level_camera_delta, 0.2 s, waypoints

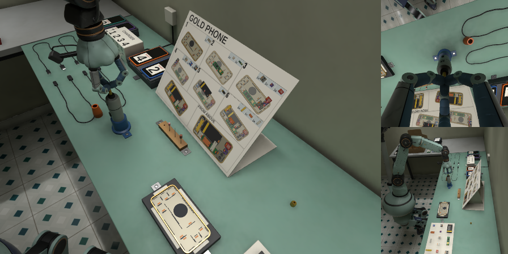R -216 401 494, 0 100 -1, 13 1 99, 0, tips 0 -8 131, 6 4 131, -6 4 131. Base. Camera 561, 1 75 66, 100 -1 0

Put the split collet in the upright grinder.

R500504500500500500513t500517486i480484476m521488478
